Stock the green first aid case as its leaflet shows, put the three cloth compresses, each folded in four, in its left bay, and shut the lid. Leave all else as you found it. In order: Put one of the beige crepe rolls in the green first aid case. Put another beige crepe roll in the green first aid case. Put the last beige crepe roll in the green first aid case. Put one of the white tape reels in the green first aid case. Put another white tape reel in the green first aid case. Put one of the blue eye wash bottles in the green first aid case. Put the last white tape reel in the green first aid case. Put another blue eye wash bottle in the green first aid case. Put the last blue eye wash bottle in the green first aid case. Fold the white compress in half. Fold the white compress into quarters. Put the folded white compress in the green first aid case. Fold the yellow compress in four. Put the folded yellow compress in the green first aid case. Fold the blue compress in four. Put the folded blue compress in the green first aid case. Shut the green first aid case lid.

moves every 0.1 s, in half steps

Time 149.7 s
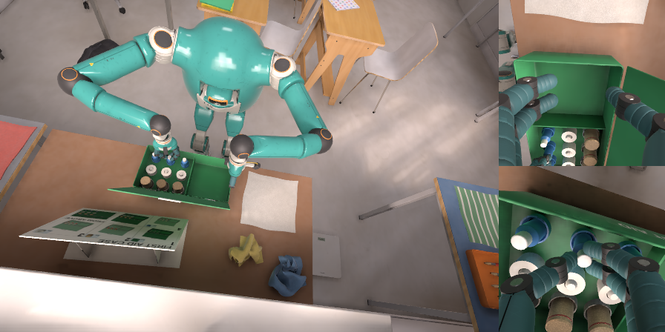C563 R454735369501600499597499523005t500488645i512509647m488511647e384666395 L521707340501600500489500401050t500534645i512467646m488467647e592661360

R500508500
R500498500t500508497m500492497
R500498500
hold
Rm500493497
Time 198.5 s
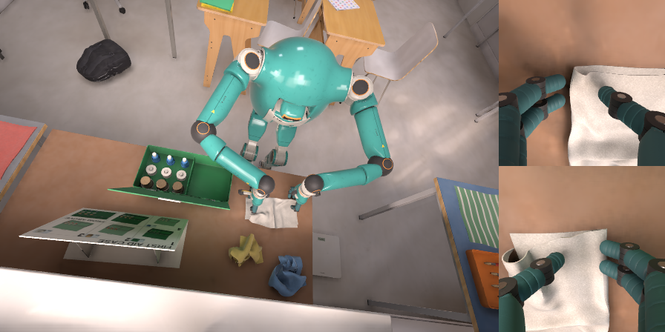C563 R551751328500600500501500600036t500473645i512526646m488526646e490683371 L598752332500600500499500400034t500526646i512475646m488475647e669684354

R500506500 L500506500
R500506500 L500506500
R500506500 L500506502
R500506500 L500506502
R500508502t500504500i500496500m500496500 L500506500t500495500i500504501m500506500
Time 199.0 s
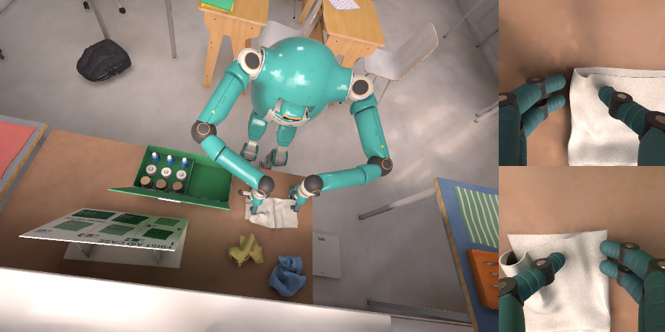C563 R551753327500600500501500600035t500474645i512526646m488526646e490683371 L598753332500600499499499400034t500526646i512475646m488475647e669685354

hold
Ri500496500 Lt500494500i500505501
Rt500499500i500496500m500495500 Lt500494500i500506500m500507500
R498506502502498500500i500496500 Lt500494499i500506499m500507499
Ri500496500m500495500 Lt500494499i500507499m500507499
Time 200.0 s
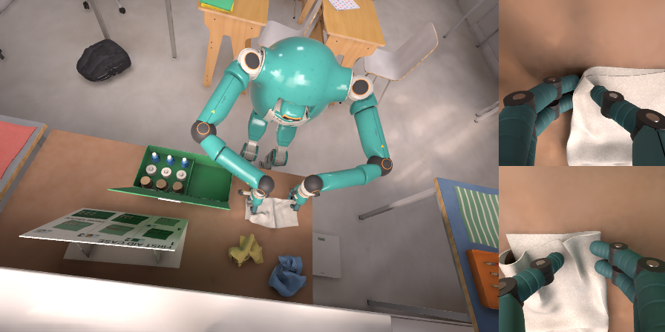C563 R551752328500600500500500600028t500473645i512516647m488521647e490683371 L598753331500600499499499400012t500518646i512491647m488488647e669685354

Ri500495500 L500506502i500505500m500505500
Ri500495500 Li500506500m500505500
R500506498i500499499m500501500 Li500506500m500505500
Rt500506499i500495498m500496499 Li500506500m500506500
Rt500512497i500490496m500491498 L500508502m500506500
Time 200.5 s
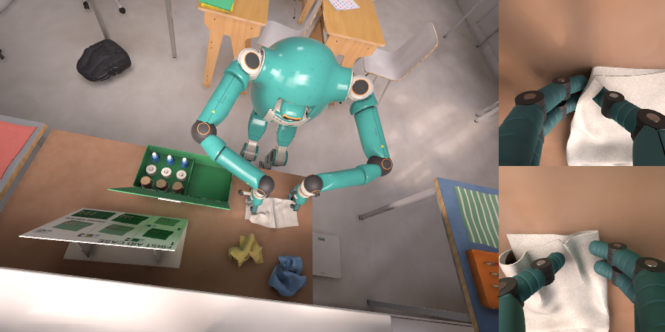C563 R551752328500600500500500600025t500475645i512514646m488519646e490683371 L598753331500600499499499400004t500518646i512498647m488495647e669685354

R500504500t500517494i500485494m500487496 Lm500506500
Rt500515495m500489497 L500506504t500494498i500504498m500504498
R498504500t500511496i500491497m500491497 Lt500487495i500509495m500508495
Rt500506499i500494499m500494499 Lt500481492i500513493m500511493
R498504500t500505499i500494499
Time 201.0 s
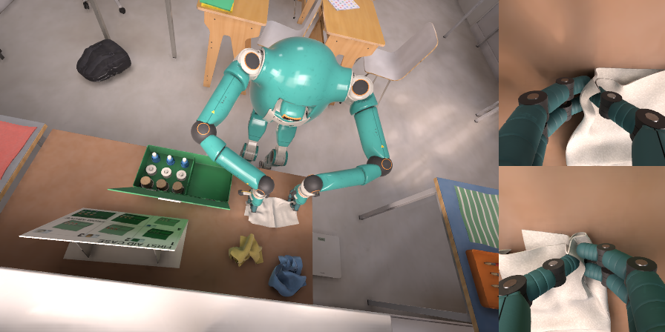C563 R551753328500600500500500600000t500489641i512503643m488507643e490683371 L598753331500600499499499400000t500514644i512502646m488500645e669685354

Rt500506499i500493499m500495499
Rt500507498i500492498m500494499 L500506502
Rm500494498
Rt500509497i500492497m500494498
Ri500491497m500494498 L500508502
hold
Rt500510496m500494498
R498506498i500490496m500494498 L500506502
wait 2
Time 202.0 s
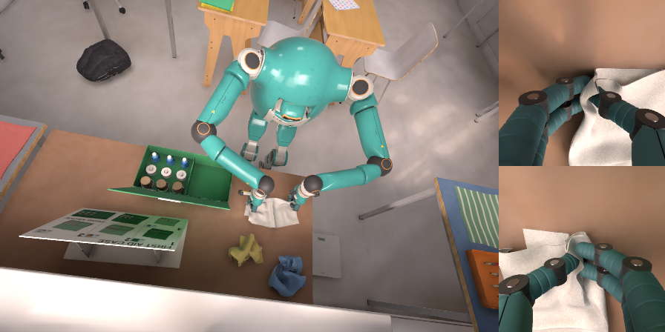C563 R551752328500600500500500600000t500489643i512502645m488503643e490683371 L598753331500600499499499400000t500514644i512502646m488500645e669685354

Rt500511496m500495498
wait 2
Rt500511495i500489495
Rm500494498
R498506500 L500504502
R498500500 L500500500
R498492500500502500500i500488495 L500490498
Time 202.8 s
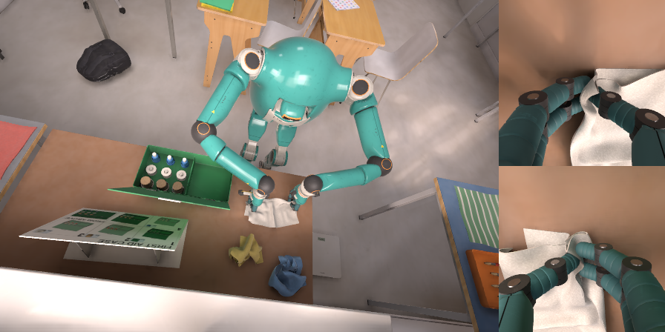C563 R551752328500600500500500600000t500489643i512502645m488502644e490683371 L598753331500600499499499400000t500514644i512502646m488500645e669685354

R498480498t500512495 L500476496
R500468496500502500500 L501464492502502500500
R500462496500504500500 L501460490502504500500
R499462494500504500500i500488494m500494497 L499460488
R497462492t500512494 L498460486500502500500
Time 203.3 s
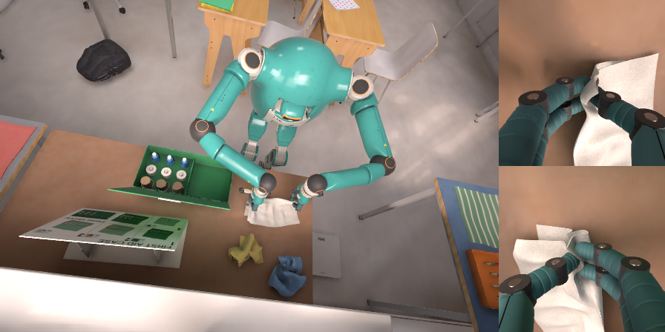C563 R550744327500600500503500600000t500489644i512502646m488502644e489679370 L598744329500600501497501400000t500514644i512502646m488500645e669681353

R499462492502502500500 L500460484500502500500
R499462490502504500500 L500462480500504500500
R499462488500504500500 L497464476
R496462486 L497464476500502500500
R496464486500502500500 L497464476500502500500
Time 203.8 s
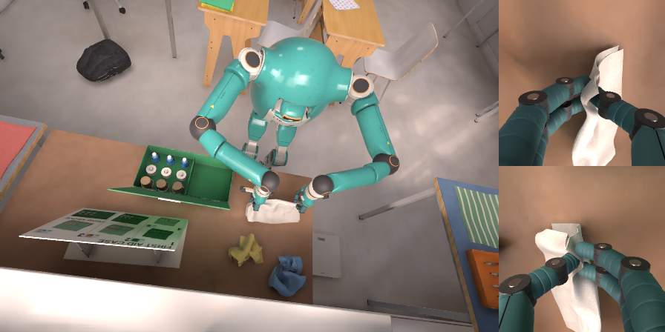C563 R550733324500600500506500600000t500489644i512502646m488502644e489674369 L598733324500600501494501400000t500514644i512502646m488500645e667675351

R498464486500504500500 L499464476500504498500
R498462486 L497464476
R498464486500502500500 L497464476500502500500
R498464486500504500500 L497464474500502500500
R498464486 L499464476500504500500
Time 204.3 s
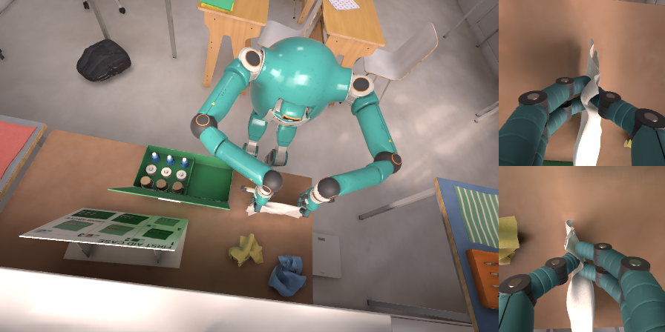C563 R549723320500600500509500600000t500489644i512502646m488502644e491669367 L597723317500600501492501400000t500514644i512501646m488500645e664670349

R498464486500502500500 L497464476
R499466488500502500500 L497468478500502500500
R499472490500502500500 L498472482
R497480492 L499482488500502500500
R498488496500502500500 L499490492
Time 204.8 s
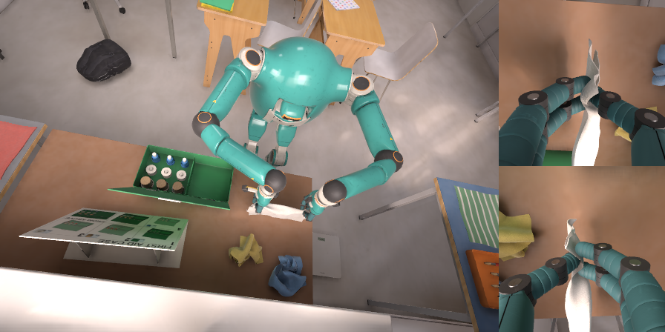C563 R549715317500600500510500599000t500489644i512502646m488502644e492665366 L597715312500600501490501401000t500514644i512501646m488500645e661665348

L500496496
hold
hold
hold
hold
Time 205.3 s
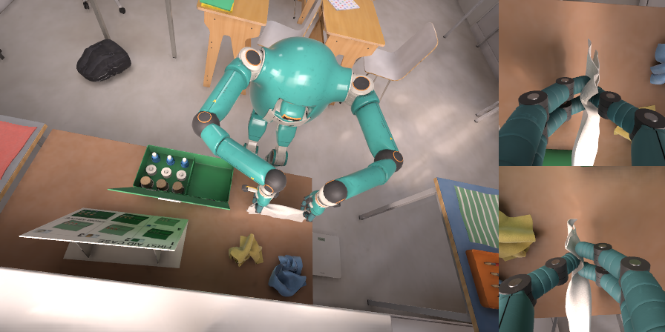C563 R549714317500600500511500599000t500489644i512502646m488502644e492665366 L596714311500600501489501401000t500514644i512501646m488500645e661665348

hold
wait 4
L502500500
R498500500 L504500500
R496500500 L504500500
R496500500 L504500500
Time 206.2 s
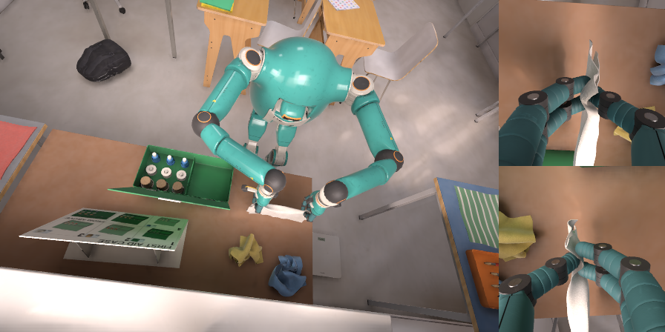C563 R548714317500600500511500599000t500489644i512502646m488502644e492665366 L597715311500600501489501401000t500514644i512501646m488500645e661665348

R496500500 L504500500
hold
hold
hold
hold
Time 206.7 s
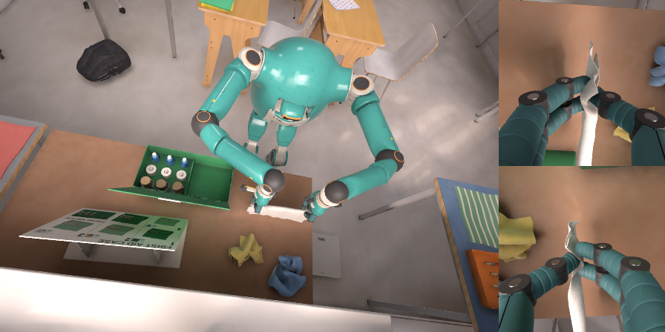C563 R548714317500600500511500599000t500489644i512502646m488502644e491665367 L598715311500600501489501401000t500514644i512501646m488500645e662665348

hold
hold
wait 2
R499500494 L502500496
R497502488 L501500488
R495502478 L497502478
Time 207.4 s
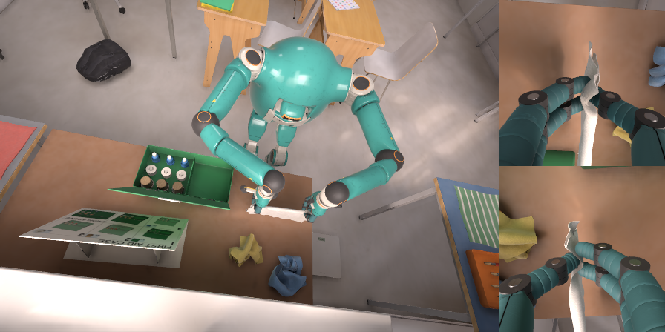C563 R547715316500600500511500599000t500489644i512502646m488502644e492665366 L598714310500600501489501401000t500514644i512501646m488500645e661665348

R494502468 L496504468
R494504464e521490490 L498504462
R494506464 L498506462498500500500
R495512470494500501500 L499512470494500501500
R495522478488500503500 L498522480490500501500
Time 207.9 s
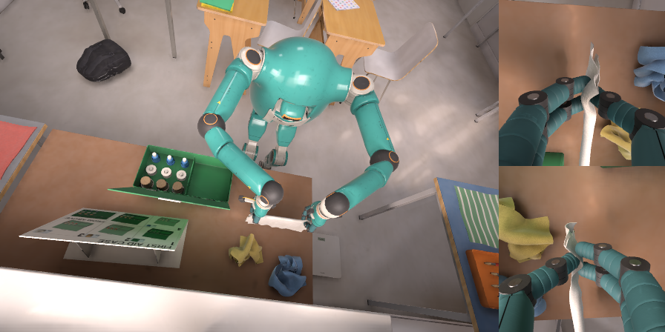C563 R546716307500600499511501599000t500489644i512502646m488502644e497664364 L597716301500600499489499401000t500514644i512501646m488500645e656665347

R497530494486500504500 L499530494486500502500
R501534508484500502500 L503532508482500502500
R502534518484500502500 L504534520482500502500
R501532526484500502500 L503532526486500502500
R501530530486500502500 L501530530488500501500
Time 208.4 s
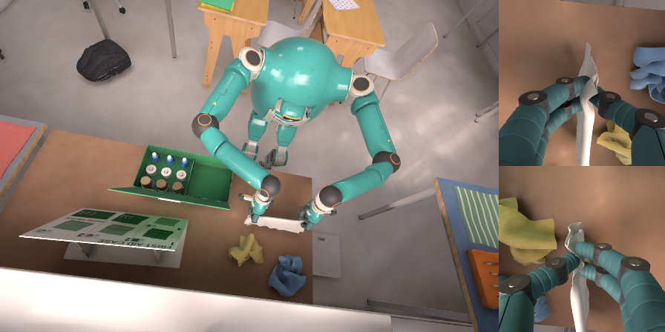C563 R546725309498599484511516598000t500489644i512502646m488502644e491669367 L597725303499599485489485402000t500514644i512502646m488500645e663670349

R503530530488500501500 L504528532488500501500
R503530530488500501500 L504530532488500503500
R504530532488500501500 L506530532488500503500
R504530532488500501500 L504530532488500501500
R504530532488500501500 L504530532488500501500
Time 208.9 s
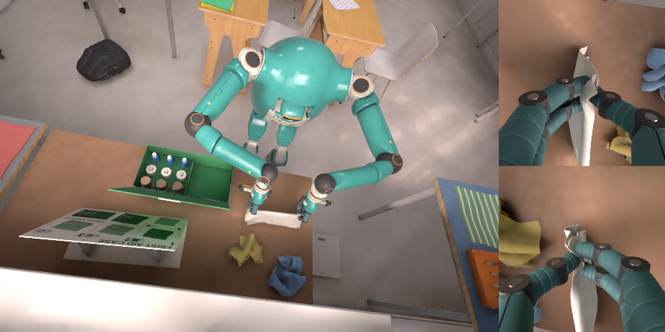C563 R547733317497596473511527596000t500489644i512502646m488502644e484673371 L598733311497596473490473404000t500514644i512502646m488500645e670674352

R504530532490500501500 L504530532490500501500
R504528532490500501500 L504528534490500501500
R504528532490500501500 L504528534492500501500
R504530532492500501500 L504528532492500501500
R504530532492500501500 L504528532492500501500
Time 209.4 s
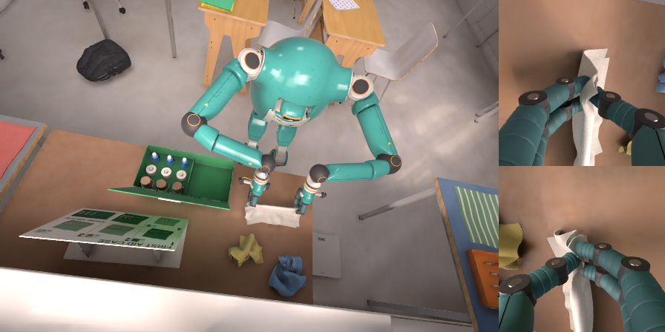C563 R548741326496593464510536593000t500489644i512502646m488502644e481679375 L599741320496593465490464407000t500514644i512502646m488500645e674680355

R504530532492500503500 L504528532492500501500e509514507
R504528532492500503500 L504528534492500501500
R504526534492500501500 L504526534492500501500
R504524532494500501500 L504524532494500501500
R503520528496500500500 L503520530496500500500
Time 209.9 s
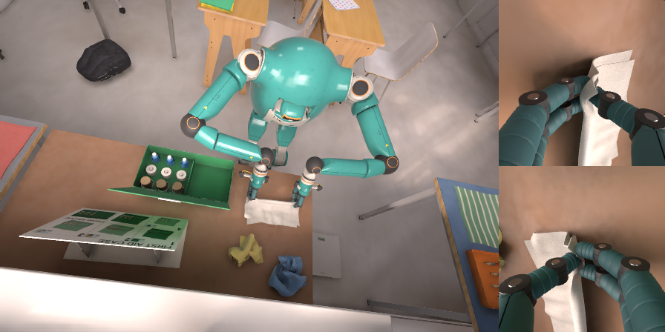C563 R549748334495590457510543590000t500489644i512502646m488502644e480685378 L600748329496591458490458410000t500514644i512502646m488500645e676685357

R503514522 L503514522
R502508514 L501508512
R501504506 L501504506
hold
hold
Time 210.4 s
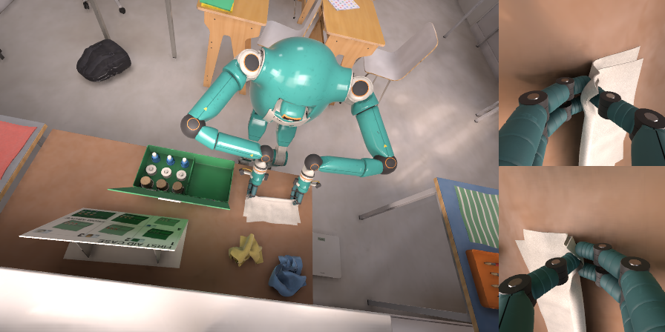C563 R549751338495590457510544589000t500489644i512502646m488502644e480686378 L600751332496590457490457410000t500514644i512502646m488500645e677687358

hold
Rt500510495i500490495m500496498 Lt500487494i500508495m500506496
Rt500502499i500501499m500505501 Lt500495498i500497499m500496500
Rt500493502i500514501m500514503 Lt500504501i500483501m500484502
Rt500490502i500518501m500517503 Lt500508501i500481501m500481502
Rt500489502i500517501m500514502 Lt500510502i500480501m500483502
Rt500494501i500509501 Lt500506501i500489501m500491501
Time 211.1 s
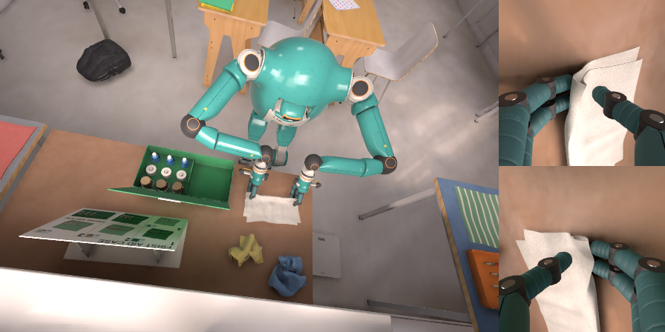C563 R549751338495590457510544589021t500480645i512518646m488518647e480686378 L600750332496590457490457410022t500521645i512482646m488481647e677687358

Rm500503500 Lt500502500i500496500
Ri500501500
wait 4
R501492506t500492500i500508500m500508500 L501492506t500508500i500492500m500492499
R501484512 L501484512
R506474517500504500500 L504472514502504500500m500493500
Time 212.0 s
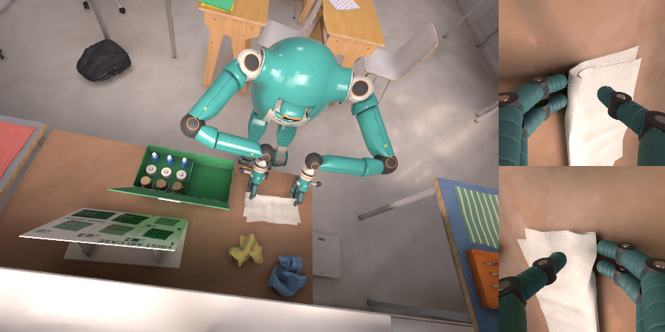C563 R549749339495590457510544589035t500473646i512525647m488525647e479686378 L601749333496590457490457410035t500527645i512475646m488475646e677686358

R510468519502508498500 L508466513504508498500
R518470512505514493500 L512468499509514495500
R523476503509522491500 L514476482513522492500
R524482497511528491500 L515482474515526492500
R526484497509528491500 L515482472517528492500e512458497
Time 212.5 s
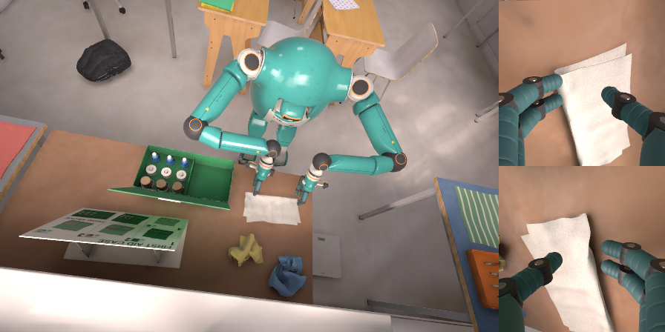C563 R554742342494593463527537589040t500471646i512528647m488528647e483685375 L604741332494594467474466410040t500529645i512472646m488472647e681678357

R526484497509528491500 L515482470517528492500
R524484495511528491500 L515482470517528492500
R526484495511530491500 L515484470517528492500
R526484495509530489500 L515484470515528492500
R524484495509528489500 L515484472515528492500
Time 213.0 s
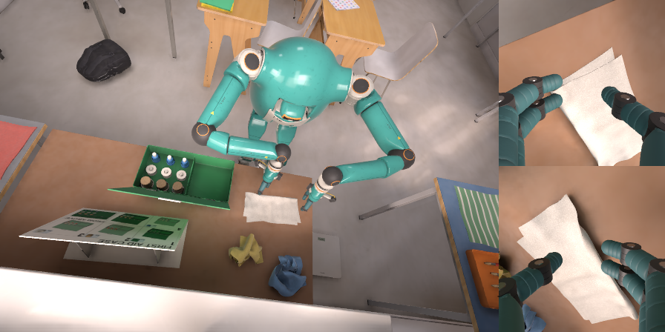C563 R561737341494596474554525581040t500471646i512528647m488528647e491686371 L608737325494599484449483416040t500529645i512472646m488472647e682670356

R524484495509528491500 L515482472517528490500
R526484495509528491500 L513484472517528490500
R526486495509528489500e521498490 L511486471515530492500
R528488495509530491500 L507490475511530495500
R533490492507530491500 L500494480508532497500
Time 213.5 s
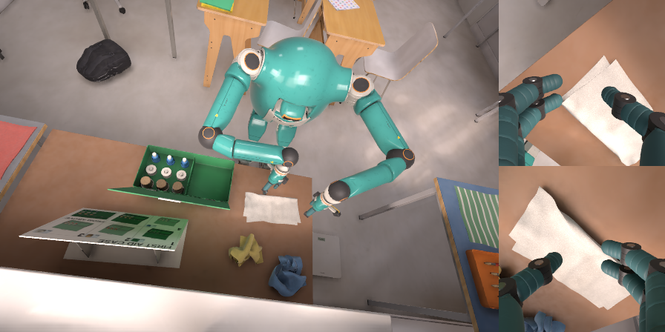C563 R568733340497599484575512564040t500471646i512528647m488528647e498687368 L611733317499600499427499432040t500529645i512472646m488472647e677667353

R541494489503530494500 L496500482506532499500
R545498487500530496500e542494483 L492502483506532501500
R549502484498530496500e542482481 L490502485506532501500
R549502484499532494500e545488485 L490502483504532502500
R551502486499532494500 L490502483504534502500
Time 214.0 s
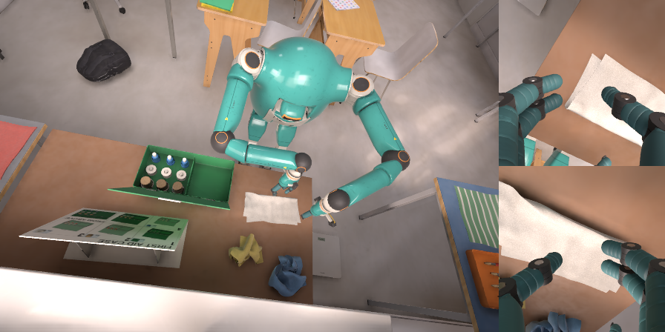C563 R581733336498599486591507540040t500471646i512528647m488528647e509685364 L609733313499600505409502458040t500529645i512472646m488472647e671668351

R551502486498530496500 L490502485504534502500
R551502484498530496500 L490502485504532502500
R549502484499532494500 L490502485504532502500
R549502484499532494500 L488502485504534502500
R549502486498530496500 L490502483504532502500
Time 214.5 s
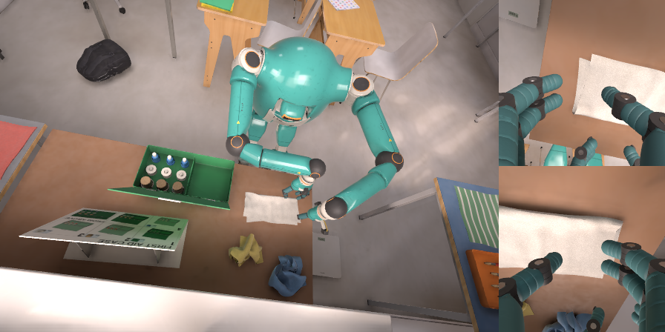C563 R594733332499599487599503511040t500471646i512528647m488528647e524686363 L606733309500599510401501488040t500529645i512472646m488472647e664669349

R547502487498530496500 L490502485504530502500
R541500487498526496500 L492502487504528502500
R529500491500518496500 L495500491504520502500
R517500494500512498500 L495500495502512500500
R508500497 L498500496500506500500
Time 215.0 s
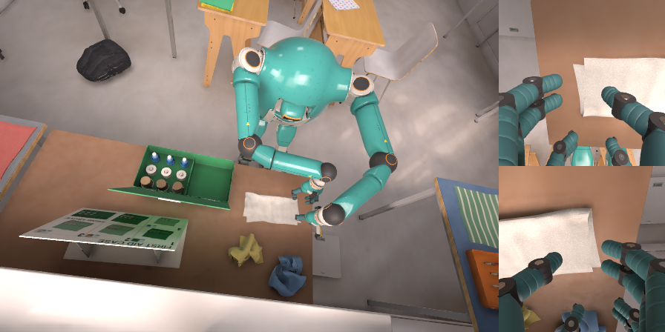C563 R604734330498599486599500490040t500471646i512528647m488528647e535686363 L604733306501599514401500510040t500529645i512472646m488472647e658669348

hold
hold
hold
R500506502t500501500i500499500m500499500 L498506504500498500500m500501500
R498514504500498500500t500505499i500497499m500497499 L497514506t500497499i500503499m500503499
R499526506502494500500t500501500i500499500m500499500 L493524513498496500500t500498500i500501500m500502500
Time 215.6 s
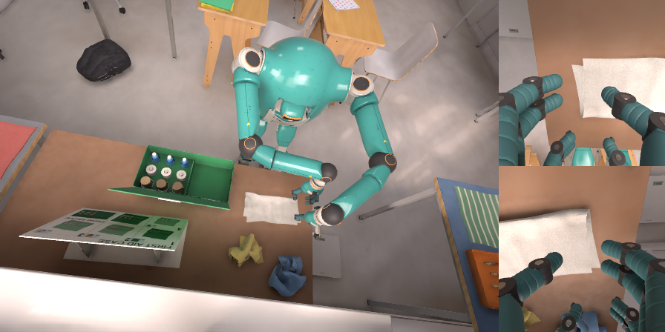C563 R604735330499599486599500490038t500472646i512527646m488527647e535687363 L604735306501599514401500510039t500529645i512473646m488473647e658670348

R497536506504492500500i500499500m500499500 L488534518496494500500t500497500i500503500m500503500
R497542508504494500500t500499500 L488540519496492500500t500494499i500505499m500505499
R497544508502494500500 L488544519496492500500t500501500i500500501m500499500
R497544506502496500500 L490544515m500498500
R498540504502498500500 L491540511t500503501i500497501
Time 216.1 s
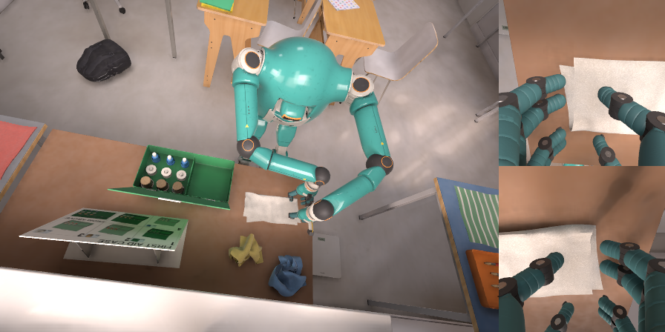C563 R603746332499599489600500495037t500473645i512526646m488526646e534692365 L601746311501599511400500504034t500526645i512475647m488475646e659675349

R498528502 L495532507500498500500
R500518500 L498520502
L500508502
hold
hold
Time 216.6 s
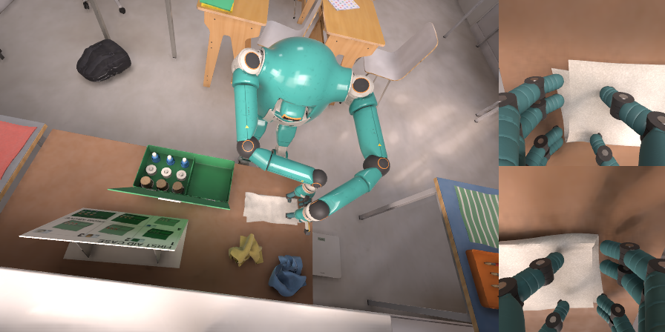C563 R603750332499599489600500496037t500473645i512526646m488526646e534695366 L600750312500599511400500503037t500527645i512473647m488474646e659678349

hold
R500502498 L500502500
R500504498 L500504500
R500506500 L500506500
R500506500 L500506500
R500506500 L500506500
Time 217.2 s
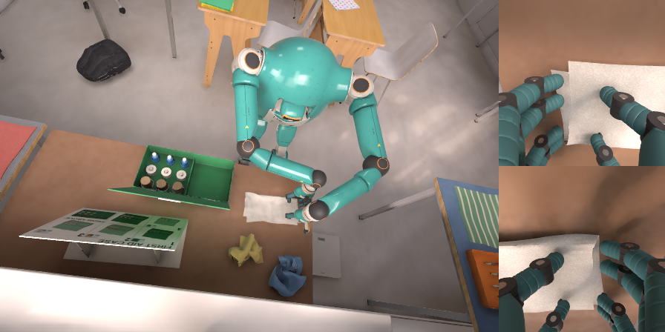C563 R603752332499599489600500496037t500473645i512526646m488526646e534695367 L600752312500599511400500504037t500527645i512473647m488474646e659679350

R500506500 L500506500
R500506500 L500506502
R500506498 L500506502
R500508498
R498506498t500504500i500497501m500496500 Lt500496500i500504500m500504500
Rt500505500i500497501m500495500 L498506500t500495500i500505500
